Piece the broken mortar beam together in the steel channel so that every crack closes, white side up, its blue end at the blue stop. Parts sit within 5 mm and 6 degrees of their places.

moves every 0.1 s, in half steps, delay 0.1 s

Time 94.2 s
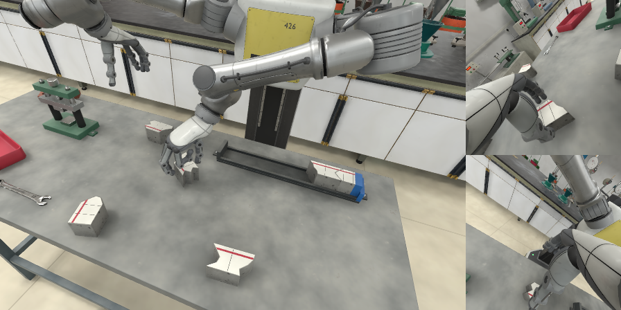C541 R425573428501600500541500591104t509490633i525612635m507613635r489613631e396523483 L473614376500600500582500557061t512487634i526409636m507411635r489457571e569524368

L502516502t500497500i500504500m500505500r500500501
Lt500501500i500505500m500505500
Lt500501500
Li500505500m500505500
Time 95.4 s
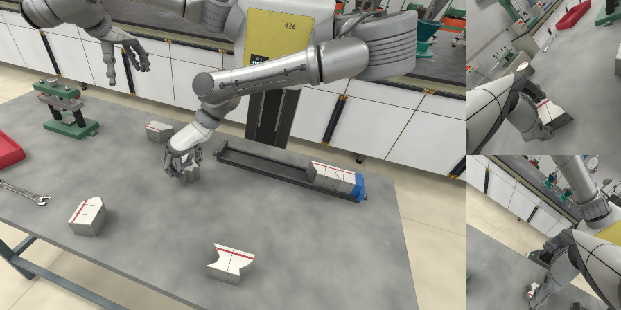C541 R425573428501600500541500591104t509490633i525612635m507613635r489613631e396523483 L473616376500600500582500557045t513485634i525424635m506424635r489457570e568526368

Lt505454486i497522493m499521492r500500497
Lt505453485i498524492m499523491r500500497
Lt505454485r500500497
L504486500t505454485r500500497
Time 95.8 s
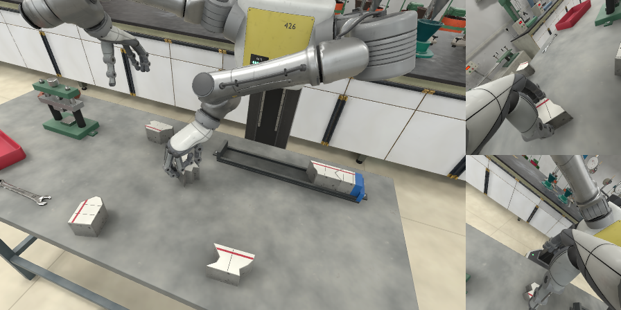C541 R425573428501600500541500591104t509490633i525612635m507613635r489613631e396523483 L473616376500600500582500557044t513484634i526424635m506424635r489457566e568526368

L504470500t505454484r500499497
L502448502t505453484m500522491r500499497
L502430502t504454484r500499497
L506412503500494500500t504454485
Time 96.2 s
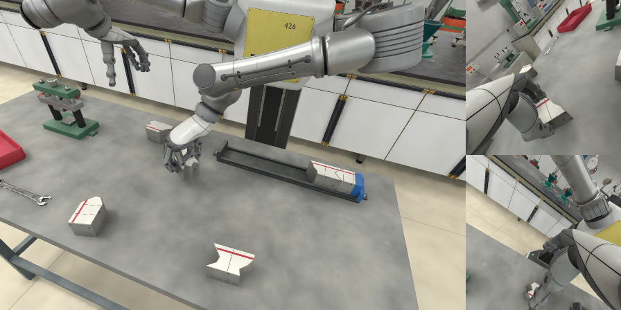C541 R425573428501600500541500591104t509490633i525612635m507613635r489613631e396523483 L473606376500600500582500557044t513484634i527425635m507424635r489455562e570520368

L512408503500486500500t504454485r500499498
L526430505500468500500t504454485
L542460506500448500500t504454484r500498499e492456517
L550482507500436500500t504454484e482464518
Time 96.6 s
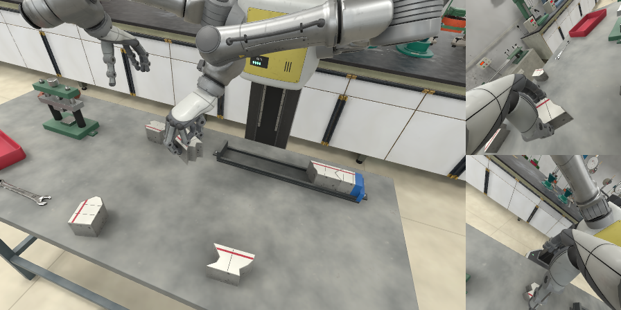C541 R425573428501600500541500591104t509490633i525612635m507613635r489613631e396523483 L479594377500600500564500577044t513484634i527425635m507424635r489454560e572510371

L550492507498432500500t504454484e472476517
L550498507498434500500t504454485e470486515
L550500507498434500500t504454485e471490513
L550500507498434500500t505454485e471496511
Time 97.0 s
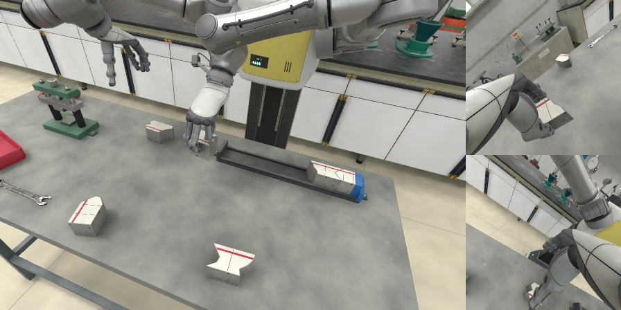C541 R425573428501600500541500591104t509490633i525612635m507613635r489613631e396523483 L487594377499600499528501596044t513484634i527425635m507424635r489453560e568505374

L550500507498432500500t505454485e471500509
L550500507498432502500t505454484e475504507
L550500507498434502500t505454484e479508504
L552498507500434500500t505454485i496524492e484512500
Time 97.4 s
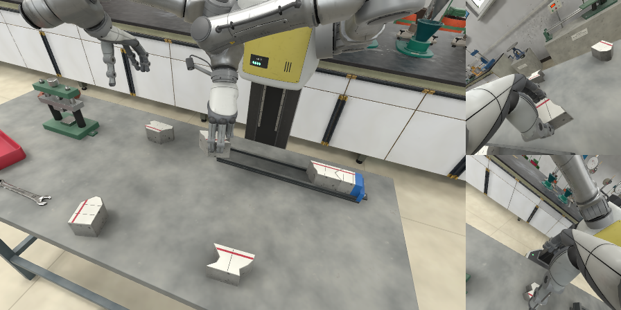C541 R425573428501600500541500591104t509490633i525612635m507613635r489613631e396523483 L498594379498600497476503597044t513484634i527425635m507424635r489453560e564505376

L552498505500434500500t505454485e488514499
L550500505500432502500t505454485e492516497
L550502507500432502500t505454484
L550500507500434502500t505454485e500506498
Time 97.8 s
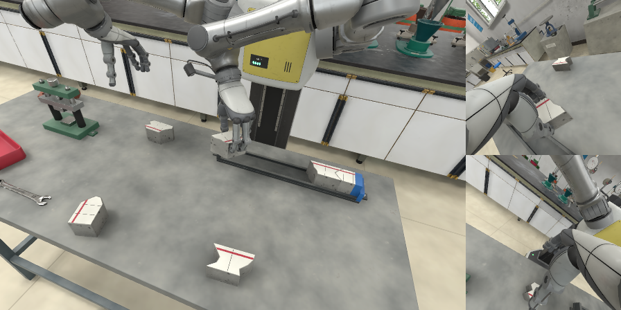C541 R425573428501600500541500591104t509490633i525612635m507613635r489613631e396523483 L508594379498600496434502575044t513484634i526424635m507424635r489453560e563507375

L550500507500434502500t505454485e502494502
L552498507500434502500t505454485e510498497
L552498507500434504500t505454485e521510488
L552500505500432504500t505454484e530518483
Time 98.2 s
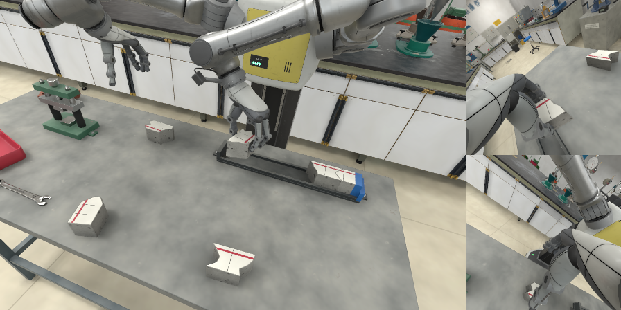C541 R425573428501600500541500591104t509490633i525612635m507613635r489613631e396523483 L516594380498600494410500544044t513484634i526424635m507424635r489453560e566506374

L550500505500432504500t505454484e534520481
L550500505502434504500t505454485e542520480
L552498505502434504500t505454485e550516481
L552500505502434504500t505454485e558516482
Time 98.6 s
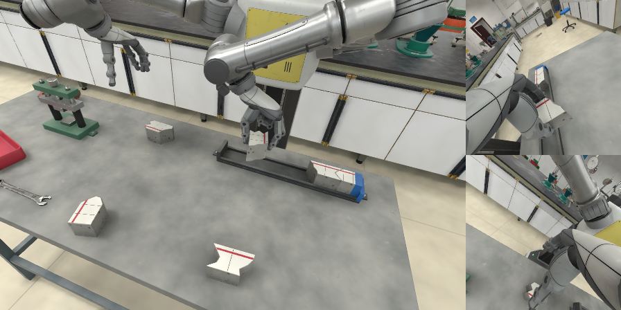C541 R425573428501600500541500591104t509490633i525612635m507613635r489613631e396523483 L527594381497600493400497492044t513484634i526424635m507424635r489453560e575509370

L552500507499434506500t505454484e562514484
L552500507501434506500t505454484e568512487
L550498507501434506500t505454485
L550498505501434506500t504454485
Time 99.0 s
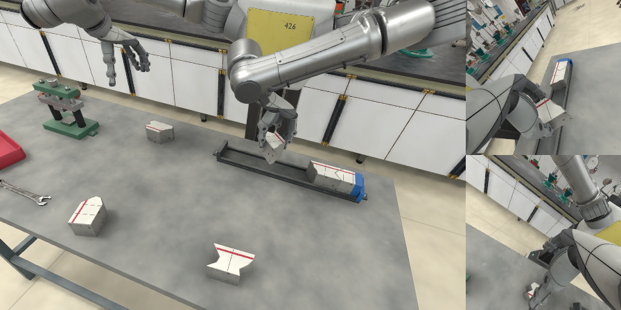C541 R425573428501600500541500591104t509490633i525612635m507613635r489613631e396523483 L536594382497600492412493453044t513484634i526424635m507424635r489453560e589511368

L550498507501434506500t504454485
L552498507501434506500t504454484e593522498
L552500507501436506500t504454484e592520503
L550514505501440506500t504454485
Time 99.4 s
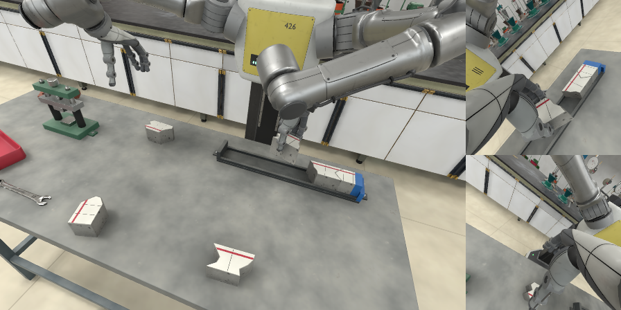C541 R425573428501600500541500591104t509490633i525612635m507613635r489613631e396523483 L545595383497599491443490419044t513484634i526424635m507424635r489453560e608514367

L544528503501448506500t504454485
R502498502 L532540501502466504500t504454485
L520546500t504454484
L510540501500498500500t504454484
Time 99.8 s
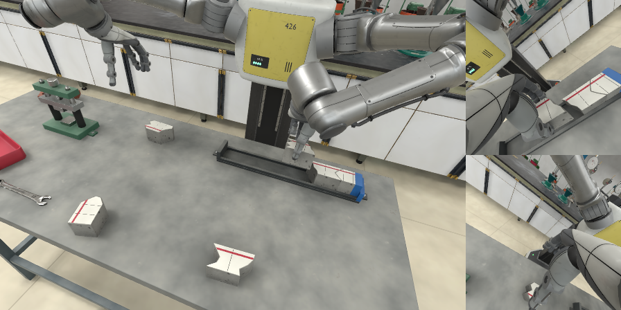C541 R425573428500600500541500591104t509490633i525612635m507613635r489613631e396523483 L552603383497599491466490407044t513484634i526424635m507424635r489453560e619519368

L504528500t504454485
L504512500t504454485
L502502502t504454484
Lt504454484
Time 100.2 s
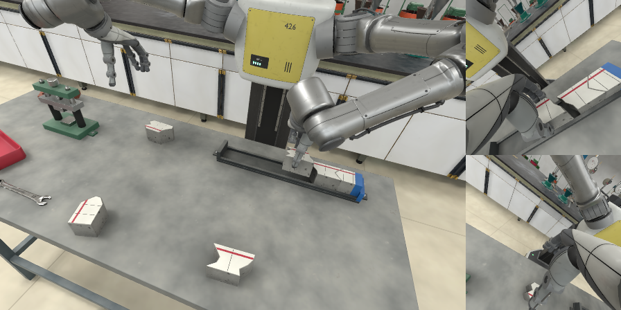C541 R425573428501600500541500591104t509490633i525612635m507613635r489613631e396523483 L553607383497599490466490407044t513484634i526424635m507424635r489453560e619521367

Lt504454484
Lt504454485
Lt504454485
L504502502t504454485
L504510504500498500500t504454484
L504518504t504454484
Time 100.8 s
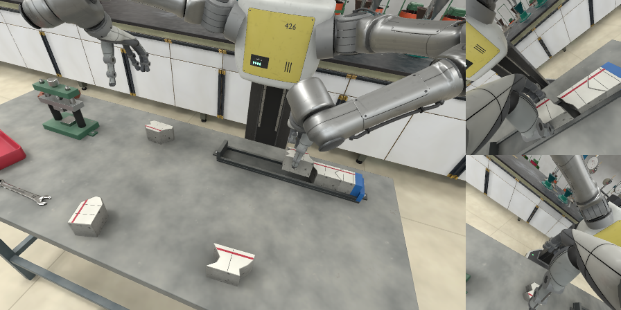C541 R425573428501600500541500591104t509490633i525612635m507613635r489613631e396523483 L553608383497599490466490406044t513484634i526424635m507424635r489453560e619522367

L504520502500498500500t504454485
L506518501t504454485
L504512500t504454485
L504506504t504454485
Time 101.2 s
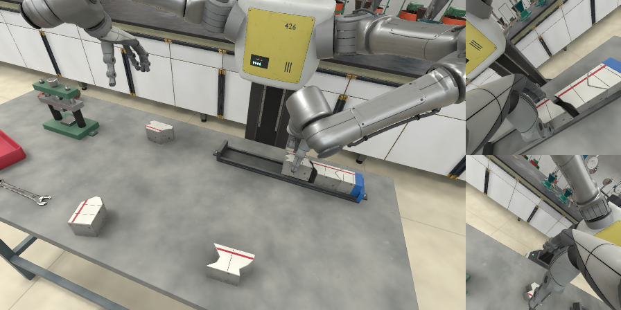C541 R425573428501600500541500591104t509490633i525612635m507613635r489613631e396523483 L553612383497600491467490406044t513484634i526424635m507424635r489453560e619524366

L505502509t504454485
L507502507504500498500t504454485
L508502499510500497500t504454485
L507504493512500497500t504454485
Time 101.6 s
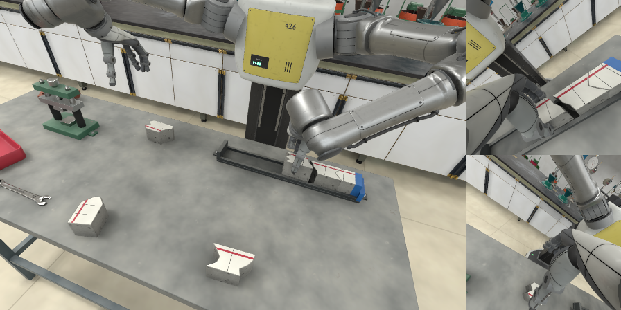C541 R425573428501600500541500591104t509490633i525612635m507613635r489613631e396523483 L554613383498600495467495406044t513484634i526424635m507424635r489453560e619526366

L509504489512500497500t504454485
L511502491508500497500t504454485
L513500493t504454485
L511498495t504454485
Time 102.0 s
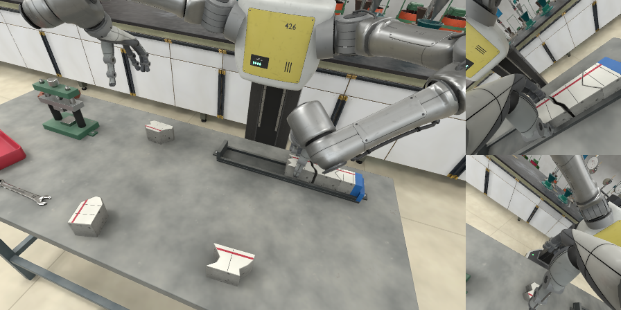C541 R425573428501600500541500591104t509490633i525612635m507613635r489613631e396523483 L556614382500600500467500406044t513484634i526424635m507424635r489453560e619528366

L508498497t504454485
Lt504454485m499523491
L502500498t504454485
Lt504454485
Lt504454485
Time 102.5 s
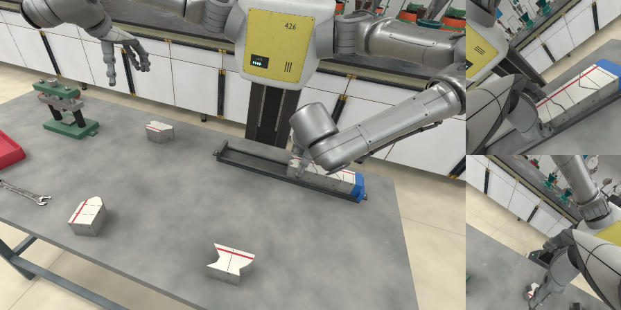C541 R425573428501600500541500591104t509490633i525612635m507613635r489613631e396523483 L557614382500600500467500406044t513483634i526424635m507424635r489453560e620528366

Lt504454485
Lt501476495i498513497m499512496
L502502498t500501500i500501500m500501500
Li500499500m500499500
Lt500501500
Li500500499
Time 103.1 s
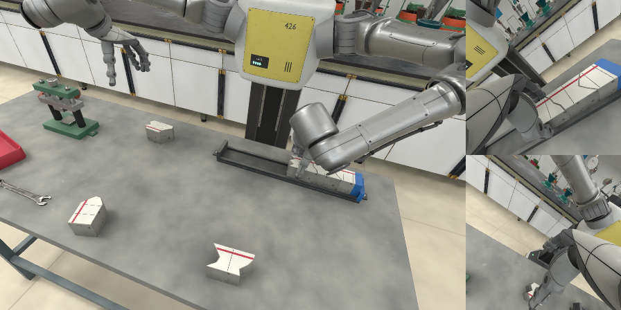C541 R425573428501600500541500591104t509490633i525612635m507613635r489613631e396523483 L557614381500600500467500406048t513486634i526421636m507421635r489453560e620528366

L502502500500500500500t500501500m500500499
Lt499504500i500496500m500496500
Li500491500m500492500r500502505
Rr500498500 Lt499504500i499488500m500489500r500503507
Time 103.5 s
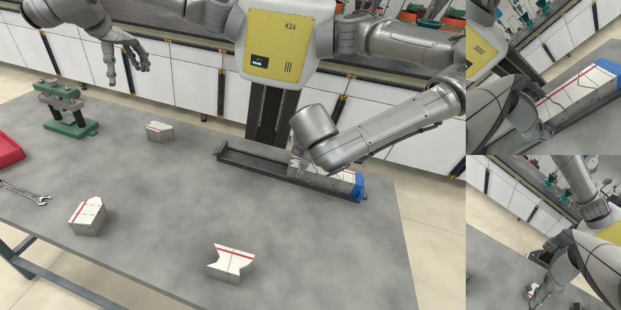C541 R425573428501600500541500591104t509490633i525612635m507613635r489613631e396523483 L557615381500600500467500406056t512488634i526417635m507417635r489454561e620528366

Rr499479500 Lt499504500i499489500m500489500r500503507
Ri501500500r499445485 Lr500501506
Rr500438458
Rr501457444
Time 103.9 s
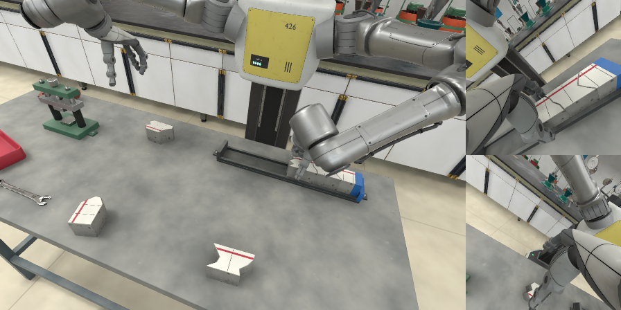C541 R425573428501600500541500591104t509490633i526612635m507613635r488549602e396523483 L557615381500600500467500406070t512492634i525406635m507406635r489456570e620528366

Rr502486458 Lr500500501
hold
Rr501500494
R504500500t501504501i500498501m500498500 L502496502t500499500
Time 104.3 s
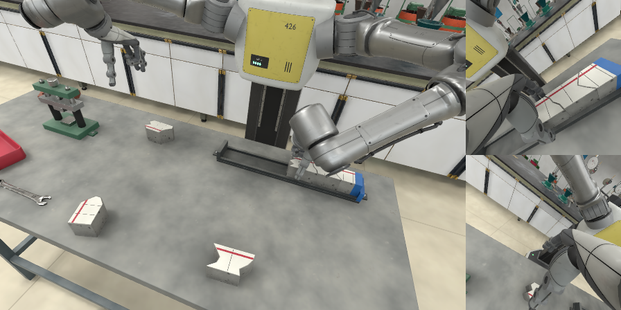C541 R425573428501600500541500591104t509490633i526612635m507613635r490543572e396523483 L557615381500600500467500406070t512493634i525406635m507406635r489456571e620528366

R514510497t501507501i500494501m500495500e503496486 L502482502
R527526493t501509500i500491500m500492500e506494479 L502464500
R544546484t502510500i500492499m500490500e508504465 L502440500e505462509
R557562478t502510500m500489500 L509424495
